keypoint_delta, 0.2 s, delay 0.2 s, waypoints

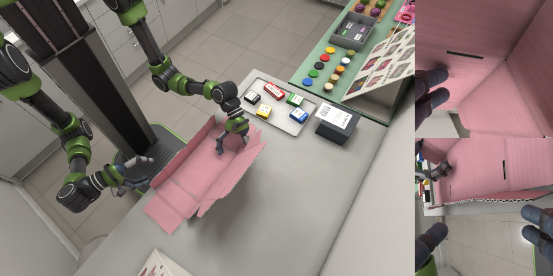R -282 754 307, 72 60 35, -41 77 -49, 74, tips 0 -45 145, 12 45 147, -12 46 147. L 20 815 391, -22 72 -66, 92 -8 -39, 70, tips 0 44 145, 12 -43 147, -12 -42 147. Base. Camera 844, -8 87 49, 100 9 0

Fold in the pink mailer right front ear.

R572504463501499503497505497t500499499i500501500m500499500 L499516502491501507516499493t500498500i500506501 B500500500
